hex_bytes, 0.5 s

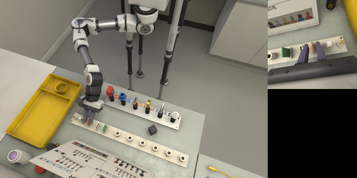R -242 846 313, -24 75 -62, -94 0 35, 22. Base. Camera 903, -1 86 50, 100 1 0

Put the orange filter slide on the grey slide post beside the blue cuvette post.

7F87FC81A8137FD7E9DAB800800800
